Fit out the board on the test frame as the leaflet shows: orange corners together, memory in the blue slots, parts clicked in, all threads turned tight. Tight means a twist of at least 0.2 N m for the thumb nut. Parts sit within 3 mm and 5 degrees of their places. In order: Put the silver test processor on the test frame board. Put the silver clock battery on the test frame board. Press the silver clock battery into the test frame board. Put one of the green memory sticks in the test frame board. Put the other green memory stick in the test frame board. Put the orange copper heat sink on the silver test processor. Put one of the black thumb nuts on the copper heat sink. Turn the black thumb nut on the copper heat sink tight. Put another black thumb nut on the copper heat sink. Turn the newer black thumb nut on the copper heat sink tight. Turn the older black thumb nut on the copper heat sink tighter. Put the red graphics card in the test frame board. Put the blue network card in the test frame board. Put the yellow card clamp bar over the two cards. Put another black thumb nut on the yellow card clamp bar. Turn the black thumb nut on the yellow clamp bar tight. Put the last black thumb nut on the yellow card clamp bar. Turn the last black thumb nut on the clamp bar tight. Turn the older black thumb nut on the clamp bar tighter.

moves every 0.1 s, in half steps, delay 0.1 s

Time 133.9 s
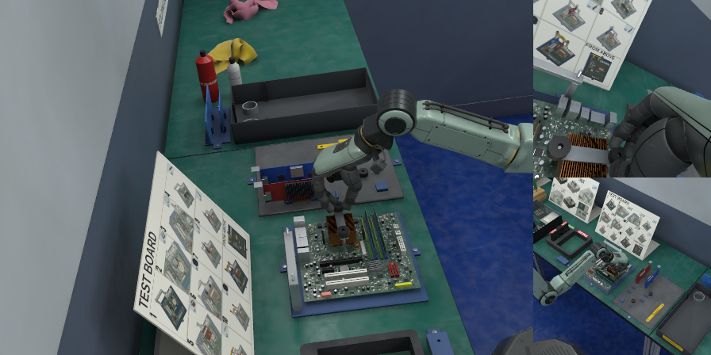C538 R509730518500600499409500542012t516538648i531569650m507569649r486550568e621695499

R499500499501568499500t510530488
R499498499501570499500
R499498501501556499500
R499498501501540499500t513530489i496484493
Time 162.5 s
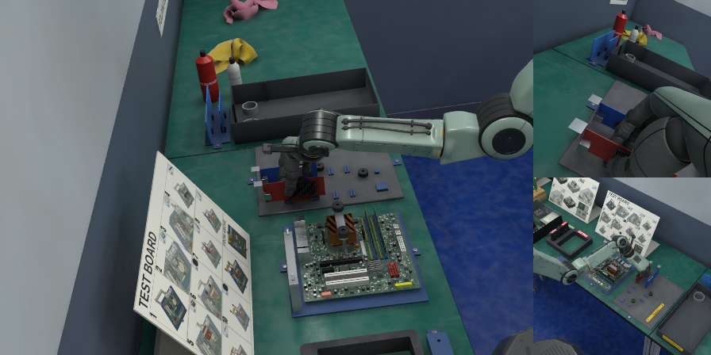C538 R483735544476597499495500600011t519540649i531570651m508570650r487548580e588681503

Rt502522493i498492497m500493496r500500496
R500496500t503527490i498488495m499489494
R500476500r500500496
R501454499i498487495m499488494r500500497
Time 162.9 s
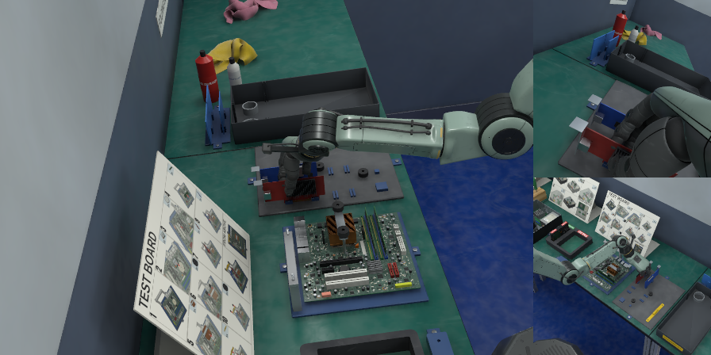C538 R483734544476597499495500600008t520543648i531570650m508570650r487548576e588681503

R504432490r500500497
R509424473r500500497
R518438446r500501497
R525456421499500501500
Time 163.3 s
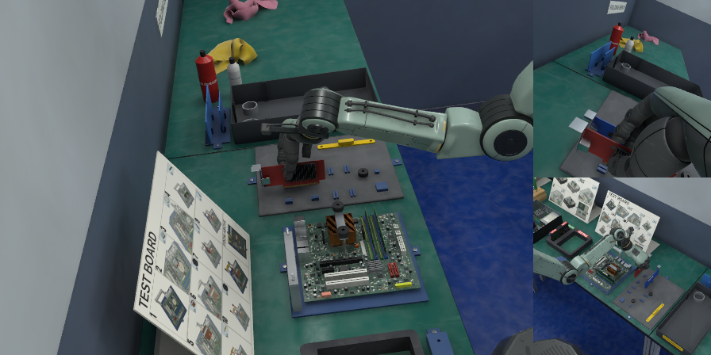C538 R484720540475597499495500600008t520543648i531570650m508570650r487549572e588681502

R530466410r500501497
R531470409501500501500
R531472409
R530472407499500501500r500501498
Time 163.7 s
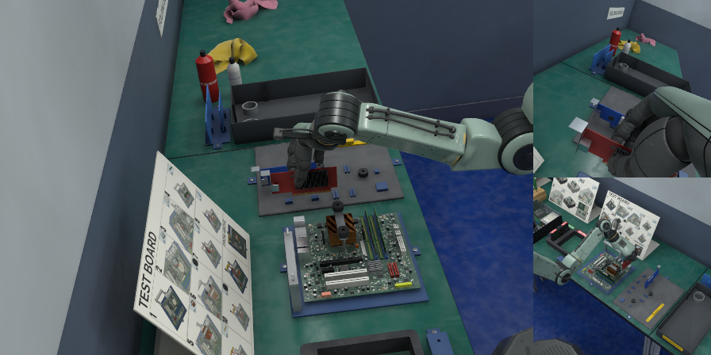C538 R491712521473596500495499600008t520543648i531569650m508570650r487550569e593685495

R530472407
R531474409
R530474407500498500500
R530484413499500501500
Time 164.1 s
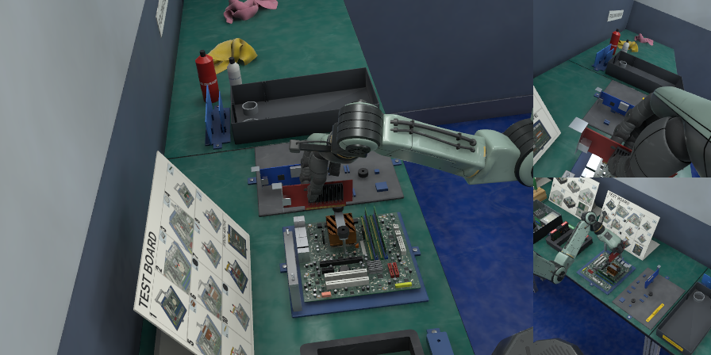C538 R497706501472596499495499600008t520543648i531569650m508570650r487551567e597686487

R524526434
R514566459
R507584481
R501580496
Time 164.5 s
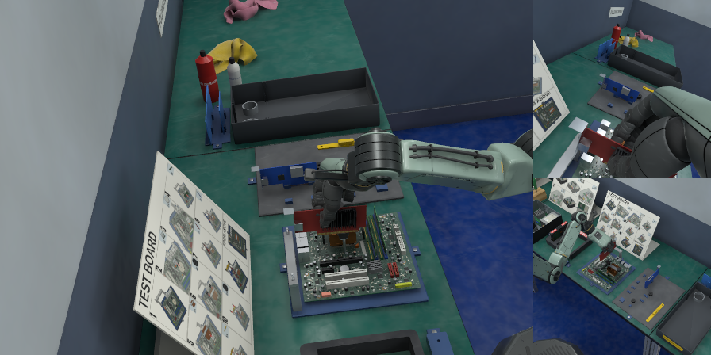C538 R502714488471596499495499600008t520543648i531569650m508570650r487551567e601687483

R500564500
R501546499
R501522499
hold
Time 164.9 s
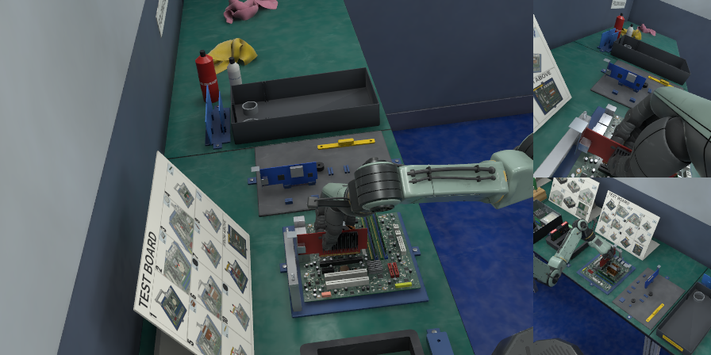C538 R502727488472596499495500600008t520543648i531569650m508570650r487551567e604689483

hold
hold
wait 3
R499504501503500500500
R499508501503502500500
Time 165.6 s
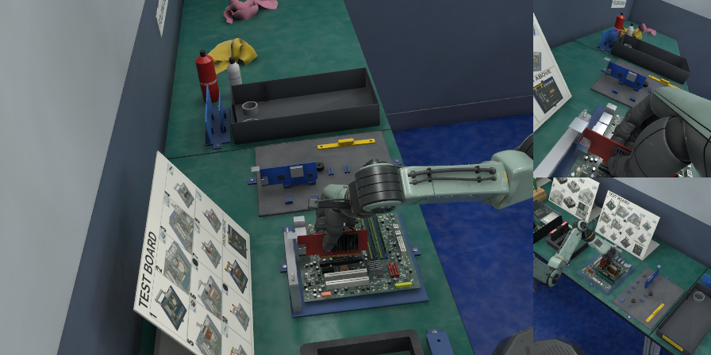C538 R502727488471596499495500600008t520543648i531569650m508570650r487551567e604689484

R500508500503502500500
R500508500
hold
R501502499
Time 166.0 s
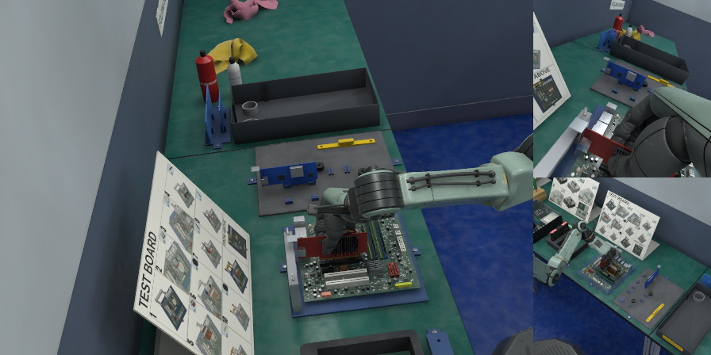C538 R501729488472596501496498600008t520543648i531569650m508570650r487551567e604689483

hold
R501500499
R500500497
hold
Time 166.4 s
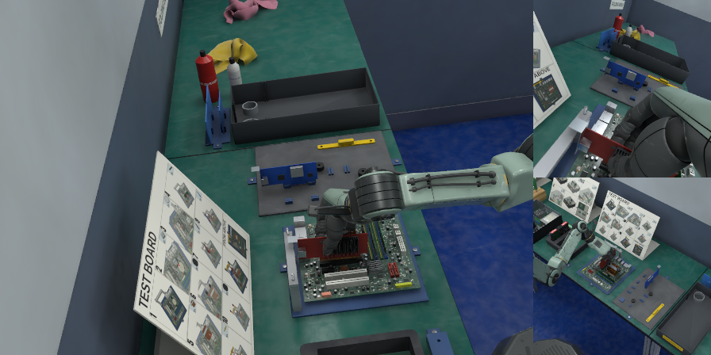C538 R502729488472596501496498600008t520543648i531569650m508570650r487551567e604689483

R500502500
R501502501500500497500
R500502503
R500502503500500497500
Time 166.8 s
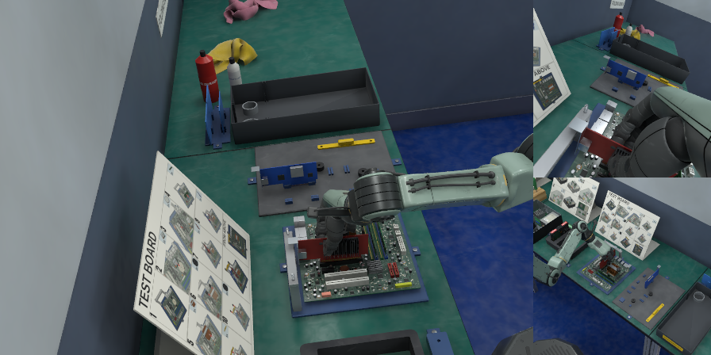C538 R502730488473596501496498600008t520543648i531569650m508570650r487551567e604689483

R499504501498500496500
R497504500500500494500
R497504500
R499504499
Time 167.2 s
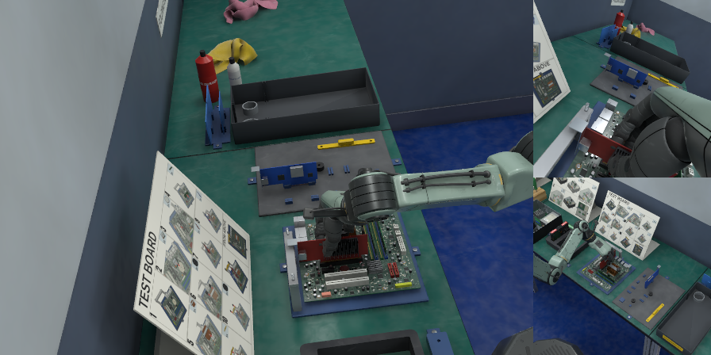C538 R501731488476597501496498600008t520543648i531570650m508570650r487551567e602688483

R500502500
hold
hold
R500504500t504529488i497485494m499486493r500501500
R500508500t504530488i497484494m499485493
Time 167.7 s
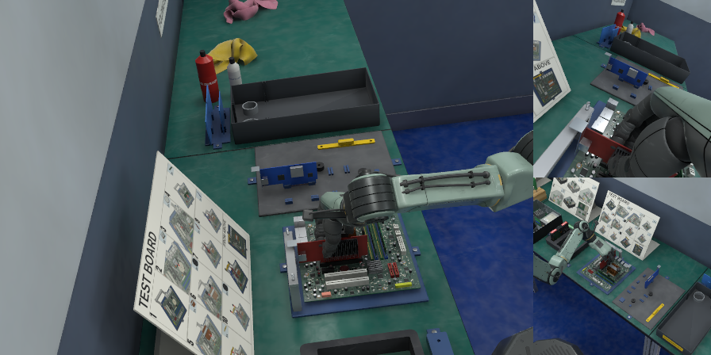C538 R501731488476597501496498600008t520543648i531570650m508570650r487551567e602688483

R500510500
R500510500
R501516501t504531487
R501520501500500497500
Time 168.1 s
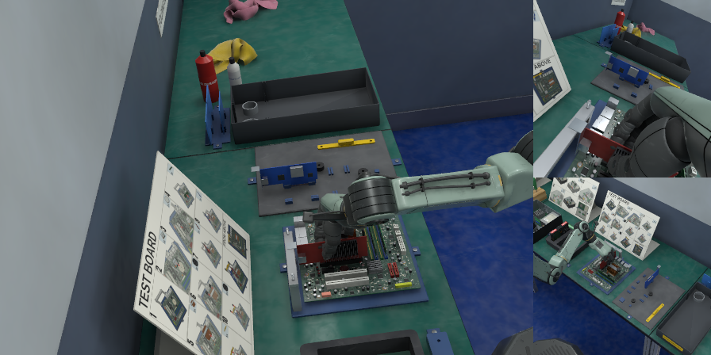C538 R501733488475597501496498600007t520543649i532569650m509569649r487552567e602688483

R500520500
R500522500
hold
R500520500
R500512500
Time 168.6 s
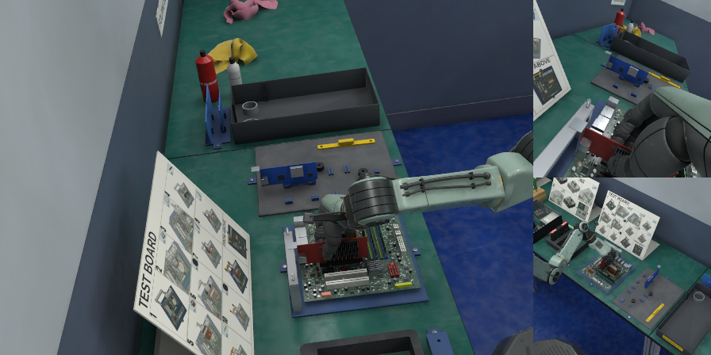C538 R501733488475597501496498600007t520543648i532569650m509569649r487552567e602688483

R500502500
R499498501
R500494500
R500494500
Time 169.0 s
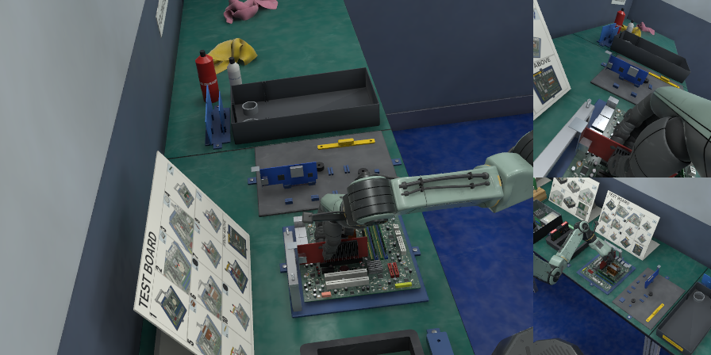C538 R501733488476597501496498600007t520543648i532569650m509570650r487552567e602688483

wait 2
Rt501516495i498492498m499493497
Rt500501500i500499500m500499500
Rt500499500i500501500m500501500
hold
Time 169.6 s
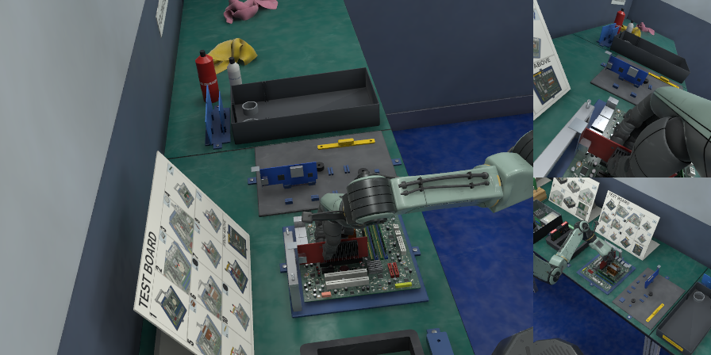C538 R501732488477597501496498600010t520541649i532570651m509570650r487552567e602688483

Rt500500499i500501499m500501499
Ri500501499
Rt501496500i500505500m500505500r500500501
Rt500493500i499508500m500507500r500498506
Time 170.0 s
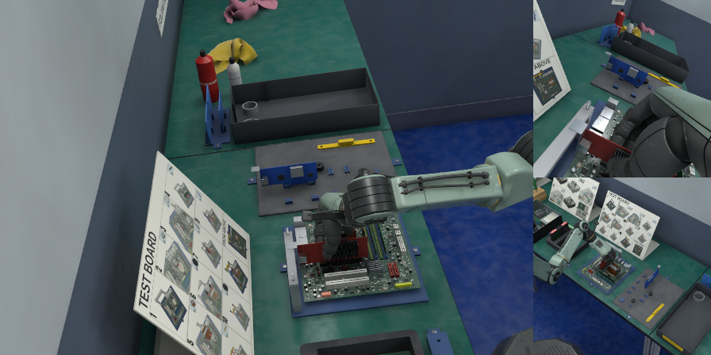C538 R501732488476597501496498600013t520540648i532572650m509572650r487552567e602688483

Ri499506500r500497508
Rt500497500m499503500r500497508
Rr500499506
Rr500500504
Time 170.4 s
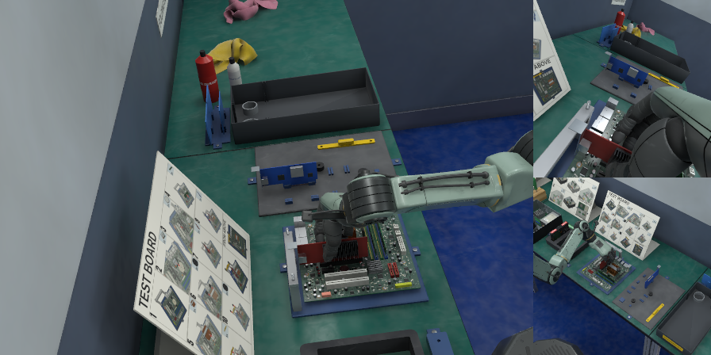C538 R501732488476597501496498600026t520534649i531578650m508579650r487548576e602688483

R501488501r500500503
R501464501
R499442510
R494428527
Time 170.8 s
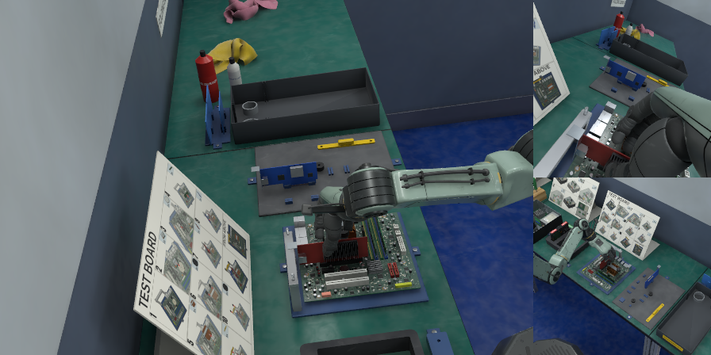C538 R501727488476597501496498600026t520534649i531578650m508579650r487548579e601688483

R487438554500500503500
R483466585500500506500
R482488604
R481492608502500504500
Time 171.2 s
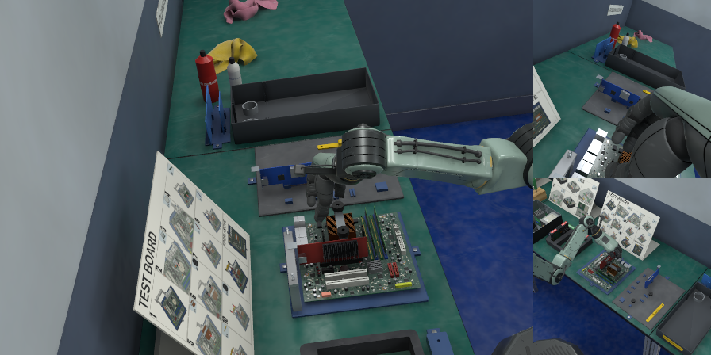C538 R498716502474597501496498600026t520534649i531578650m508579650r487548580e599687486

R481492608500500506500
R481492608500500506500
R481492608502500507500
R481492608502498507500
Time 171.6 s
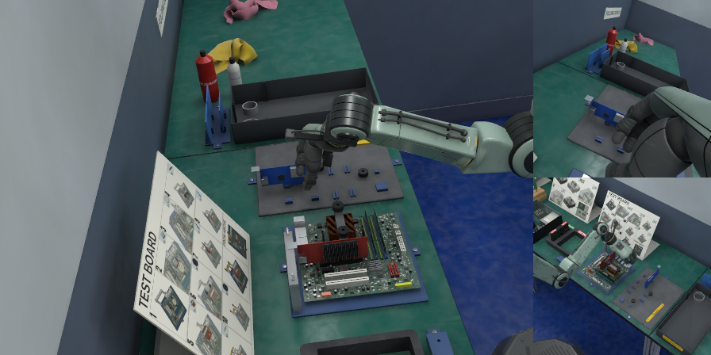C538 R494714526471596500496499600026t520534649i531579650m508579650r487548580e598687495

R479492610
R481492608502500504500
R482506598502500507500
R485528582
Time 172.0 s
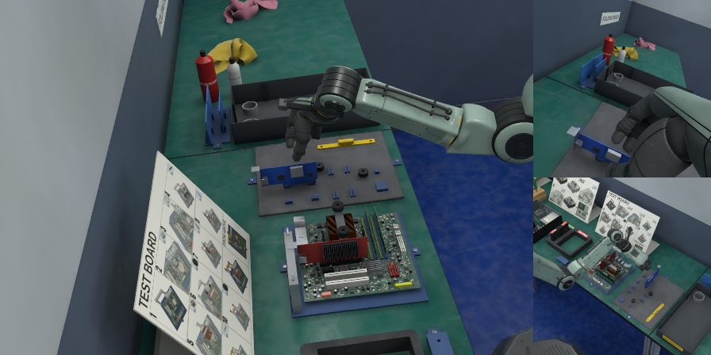C538 R489712550468595500495498600026t520534649i531579650m508579650r487548580e595685504

R490544554502500504500
R496548524
R500540503
R500520497
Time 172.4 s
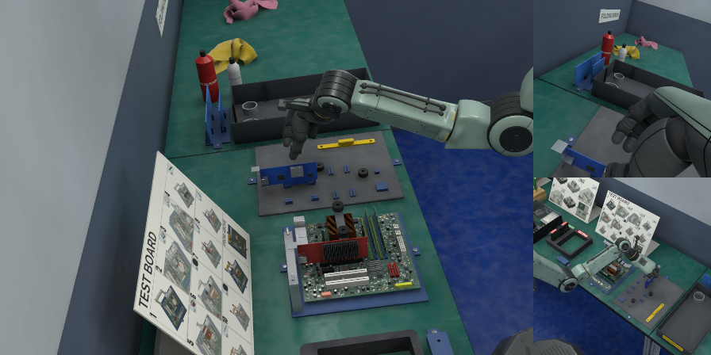C538 R488722560466594500494498600026t520534649i531579650m508579650r487548580e595685509

hold
hold
R500518503497502500500t500502500i500499500m500498500
R500538503m500499500
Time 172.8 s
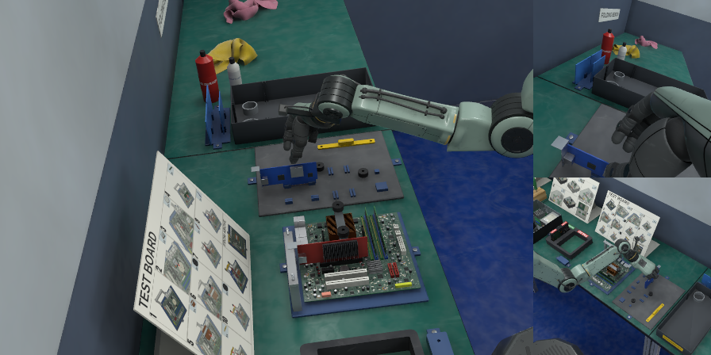C538 R487723560466594500494498600025t520534649i531579650m508579650r487548580e595685508

R500546503497500500500t500507499i499497500m500497499r500500498
R501542501t499500500i500501500m501500500r500501500
R501532499i500499500r500500501
R501522499r500500501
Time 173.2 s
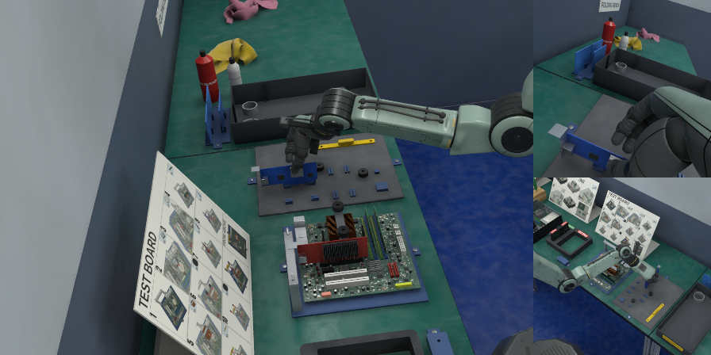C538 R488733560466594499495500600020t520538648i531577650m508577649r487549579e596685509

R500512500t500499500
R500504500m499500500
hold
hold
Rt500501500i500499500m500498500
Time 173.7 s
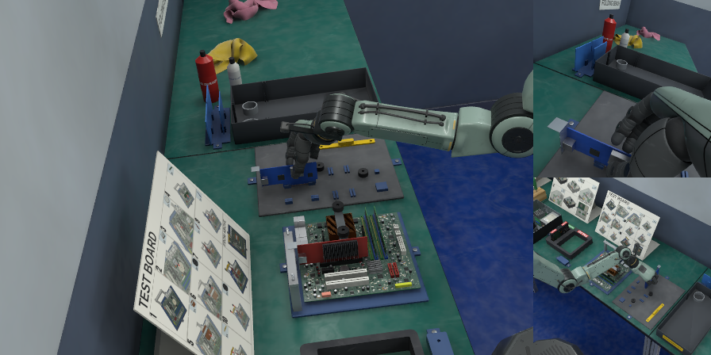C538 R488735560466594499495500600022t519536648i531576650m508577650r487548580e596685509

Rt500504500i500496500m500495500
hold
Rt500504500i500496500m500495500
Rt500504500i500496500m500495500
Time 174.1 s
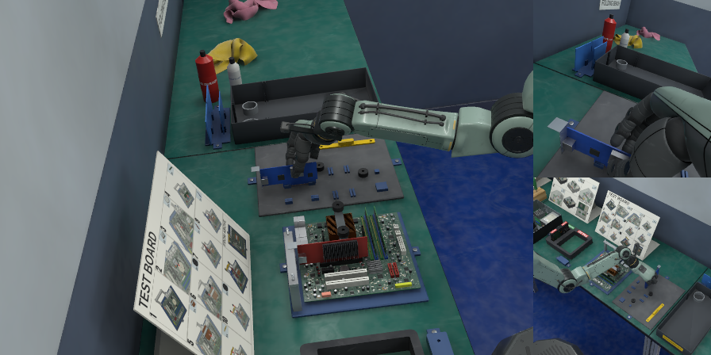C538 R488735560466594499495500600015t520539648i531573650m508573650r487548580e596685509

Rt500504500i500496500m500495500
Rt500504500i500495500m500495500
Rt500504500i500495500m500495500
Rt500499500i500495500m500500499
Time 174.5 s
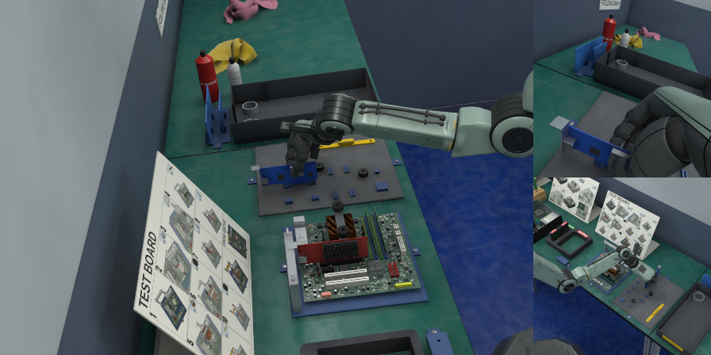C538 R488735560466594499495500600006t520542649i531568650m508568650r487548580e596685509

Rt500505498i499498499m500498498
Rt501515495i498495498m500494497r500500497
Rt503525491i498492496m499489495r500500496
R500496500t503526491i498489496m499488495
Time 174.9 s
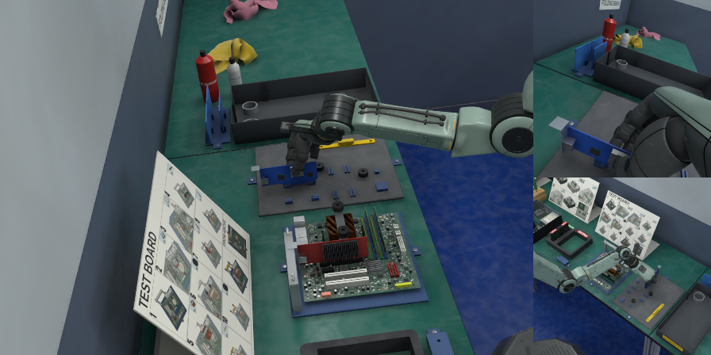C538 R488735560466594499495500600004t519543648i530567650m508567649r487548578e596685509

R501478496i498489495r500500496
R502456486m499488494
R509442462r500500497
R517440439r500501497
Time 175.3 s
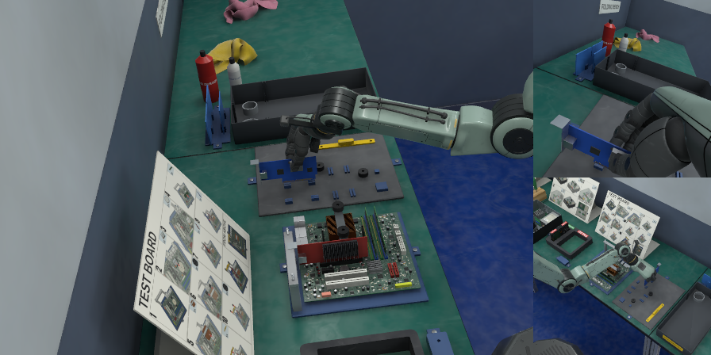C538 R488728558466594499495499600003t520545648i531567650m508567650r487548573e596686508

R522448419499500501500
R523460406r500501497
R524472399
R524474399500500500500t502523491r500501497
